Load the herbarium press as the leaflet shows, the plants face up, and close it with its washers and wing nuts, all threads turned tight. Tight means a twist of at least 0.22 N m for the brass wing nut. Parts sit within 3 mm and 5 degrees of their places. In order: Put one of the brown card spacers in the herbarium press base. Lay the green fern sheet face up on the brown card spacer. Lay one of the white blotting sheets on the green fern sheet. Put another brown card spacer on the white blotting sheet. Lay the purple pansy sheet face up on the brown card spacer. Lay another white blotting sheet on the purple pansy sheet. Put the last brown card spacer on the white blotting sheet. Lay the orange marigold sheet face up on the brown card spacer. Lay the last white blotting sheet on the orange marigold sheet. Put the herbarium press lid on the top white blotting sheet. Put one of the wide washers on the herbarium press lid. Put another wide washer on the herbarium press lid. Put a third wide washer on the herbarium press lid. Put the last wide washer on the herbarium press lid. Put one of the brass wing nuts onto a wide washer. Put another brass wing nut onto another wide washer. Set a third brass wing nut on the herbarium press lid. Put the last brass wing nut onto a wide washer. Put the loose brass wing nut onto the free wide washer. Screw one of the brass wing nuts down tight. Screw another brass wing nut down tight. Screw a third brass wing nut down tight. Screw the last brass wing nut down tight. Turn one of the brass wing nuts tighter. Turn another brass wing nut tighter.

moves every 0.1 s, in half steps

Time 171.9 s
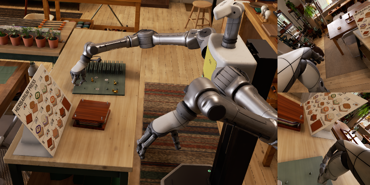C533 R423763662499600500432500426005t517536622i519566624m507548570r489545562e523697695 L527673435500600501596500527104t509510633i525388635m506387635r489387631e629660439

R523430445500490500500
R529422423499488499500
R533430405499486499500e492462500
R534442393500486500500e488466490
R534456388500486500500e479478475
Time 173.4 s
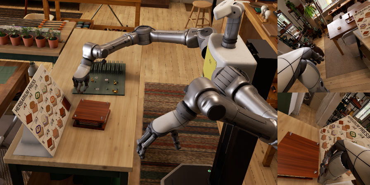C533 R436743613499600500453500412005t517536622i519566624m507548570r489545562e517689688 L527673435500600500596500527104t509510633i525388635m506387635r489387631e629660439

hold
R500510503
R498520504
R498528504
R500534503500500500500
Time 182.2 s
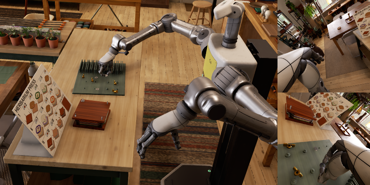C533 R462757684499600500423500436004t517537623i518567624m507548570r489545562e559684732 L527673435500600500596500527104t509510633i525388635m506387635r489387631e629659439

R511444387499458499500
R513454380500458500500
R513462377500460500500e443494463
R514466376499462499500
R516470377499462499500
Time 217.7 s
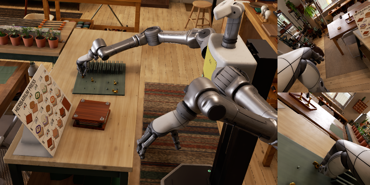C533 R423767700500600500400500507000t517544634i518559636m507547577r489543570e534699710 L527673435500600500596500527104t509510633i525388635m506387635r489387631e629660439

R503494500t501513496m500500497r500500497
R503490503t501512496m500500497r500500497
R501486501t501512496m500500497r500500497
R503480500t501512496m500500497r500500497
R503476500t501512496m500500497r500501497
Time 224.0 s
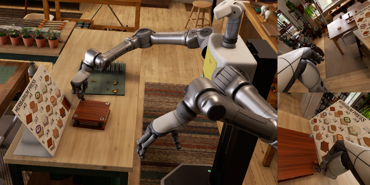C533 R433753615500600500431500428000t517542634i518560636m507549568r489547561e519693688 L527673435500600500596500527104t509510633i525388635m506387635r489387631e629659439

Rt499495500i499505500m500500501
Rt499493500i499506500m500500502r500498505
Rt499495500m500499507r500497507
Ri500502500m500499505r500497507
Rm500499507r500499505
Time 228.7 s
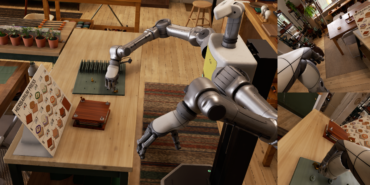C533 R475767658500600500472500404000t517542634i518556636m507547577r489544569e550692726 L527673435500600500596500527104t509510633i525388635m506387635r489387631e629659439

R503498500t501513495m500500497r500500497
R503494500t501513496m500500497r500500497
R501490501t501512496i502487495m500500497r500500497
R501486501t501512496m500500497r500501497
R501482501t501512496m500500497r500501497
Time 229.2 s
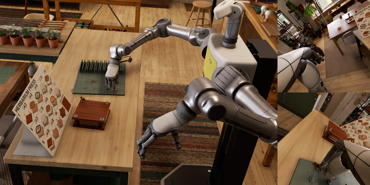C533 R475765658500600500472500404000t517542634i518557636m507547572r489544564e551690727 L527673435500600500596500527104t509510633i525388635m506387635r489387631e629659439

R501478501t501512496m500500497r500501497
R503476500t501512496m500500497
R503478500t501512496m500501497r500501498
R503484503t501512496
R501492501t501512496r500502499
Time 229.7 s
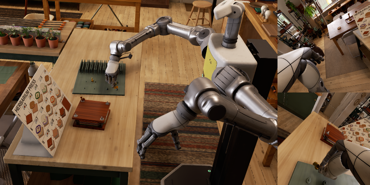C533 R475759658500600501472501404000t517542634i518557636m507548568r489545561e551688727 L527673435500600500596500527104t509510633i525388635m506387635r489387631e629659439

Rt501512496
Rt501512496
Rt501512496
R500492492t501512496
R496476476t501512496
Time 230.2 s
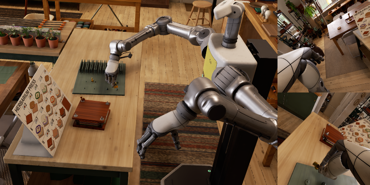C533 R474757656500600500472500404000t517542634i518557635m507548568r489547560e551687727 L527673435500600500596500527104t509510633i525388635m506387635r489387631e629659439

R490460452500498500500t501512496e474482484
R486448425t501512496e455480471
R485446406500498500500t501512496e444486459
R484452399500498500500t501512496e445494453
R484458396499498501500t501512496e442494448
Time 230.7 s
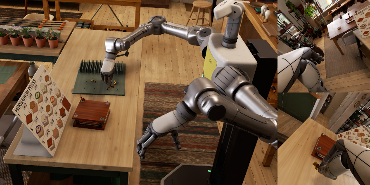C533 R470743633500600501474501403000t517542634i518557636m507548568r489547560e539684719 L527673435500600500596500527104t509510633i525388635m506387635r489387631e629659439

R488464398499496501500t501512496
R491470406t500512496
R492476419t500512496
R494494442499498501500t500512496
R499516467t500512496
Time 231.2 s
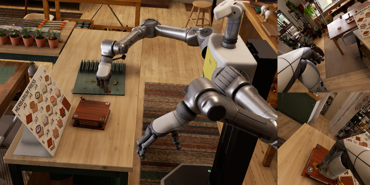C533 R467738611500600501476500403000t517542634i518557635m507548568r489547560e527684705 L527673435500600501596500527104t509510633i525388635m506387635r489387631e629659439

R500528486t500512496
R503530497t500512496
R503522503t500512496
Rt500512496
Rt500512496
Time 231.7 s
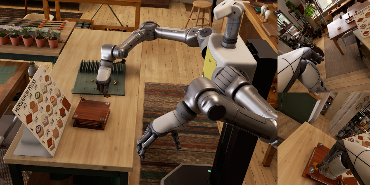C533 R467743610500600500476500403000t517542634i518557635m507548568r489547560e526688703 L527673435500600500596500527104t509510633i525388635m506387635r489387631e629659439

R503500500t500512496
Rt500512496
R501506501t500512496
R501514499t500512496
R500522497499500499500t500512496
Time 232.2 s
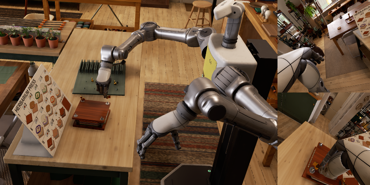C533 R467745609500600500476500403000t517542634i518557635m507548568r489547560e526688703 L527673435500600500596500527104t509510633i525388635m506387635r489387631e629659439

R501528499t500512496
R503526500t500512496
R501520501t500512496
R501514501t500512496
R501510501t500512496
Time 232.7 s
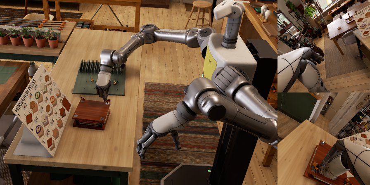C533 R467751609500600500476500403000t517542634i518557635m507548568r489547560e526692702 L527673435500600500596500527104t509510633i525388635m506387635r489387631e629659439

Rt500512496
Rt500512496
Rt500512496
Rt500512496
R503502503t500512496
Rt500512496
Rt500512496
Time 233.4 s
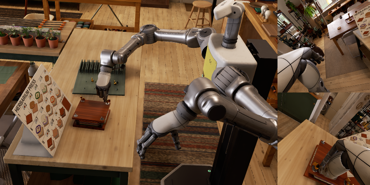C533 R467751609500600500476500403000t517542634i518557635m507548568r489547560e526692702 L527673435500600501596500527104t509510633i525388635m506387635r489387631e629659439

R503502503t500512496
Rt500512496
Rt500512496
Rt500512496
Rt500512496
Rt500512496
R501504501t500512496
R501506501t500512496
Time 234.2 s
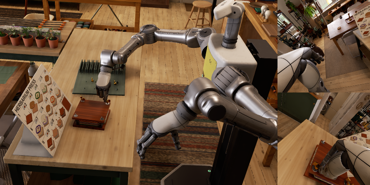C533 R467751609500600500476500403000t517542634i518557636m507548568r489547560e526692702 L527673435500600500596500527104t509510633i525388635m506387635r489387631e629659439

R503506503t500512496
R503506503t500512496
Rt500512496
Rt500512496
R501502501t500513495
Rt500513495
Rt500512496
Rt500512496
Rt500512496
Rt500513496
Rt500513496
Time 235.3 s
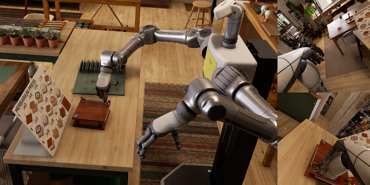C533 R467752609500600500476500403000t517542634i518557635m507548568r489547560e526693702 L527673435500600501596500527104t509510633i525388635m506387635r489387631e629659439

Rt500513496
R500502500t500513495
Rt500513495
Rt500507498i501494498
Rt500501500i500501500
R501496501t500499500e496486498
R501488501i500501500
R498470510501502501500i500501500
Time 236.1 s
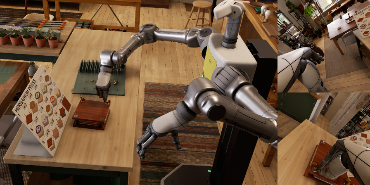C533 R467751609500600500476500403000t517540634i518558636m507548568r489547560e526691702 L527673435500600500596500527104t509510633i525388635m506387635r489387631e629659439

R494452525501506501500t500500499i500501500
R484452556500518500500t499496500i499506500m500500501r500499501
R471468591500532500500t499495500i499507500m500499505r500498505
R460486615500542500500m500499504r500497507
R460504623500542500500m500499507r500497507
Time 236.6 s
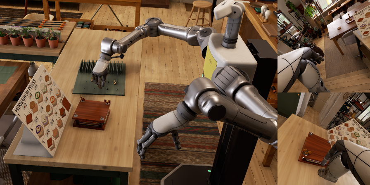C533 R459742631500600500452500412004t516536634i517565635m507547572r489544566e533685712 L527673435500600501596500527104t509510633i525388635m506387635r489387631e629659439

R460514623500540500500m500500505r500499506
R459518622500540500500i500501500m499501504e536494535
R457522623501538501500m499500502e529492528
R460526623501538501500m500500502r500500501e524498522
R460526621501540501500m500500502e522502518
